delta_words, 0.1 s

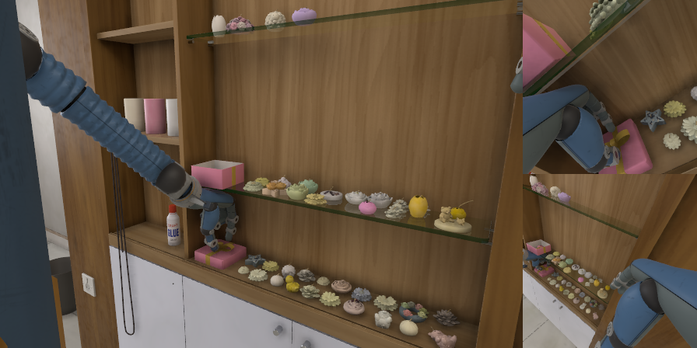R 341 -22 411, -24 97 9, 34 0 94, 154, tips 26 -17 196, 37 167 198, 7 168 200, -22 168 194. L -129 445 1040, 4 97 23, -49 22 -84, 19, tips 26 -44 198, 36 -107 200, 3 -70 119, -18 -65 106. Camera 509, 0 22 98, 100 0 0

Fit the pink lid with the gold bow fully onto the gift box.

R right 0t500500500i500500500r500500500 L right 1 down 2 near 1 close 5t500497500i500502500m499500500r500500500
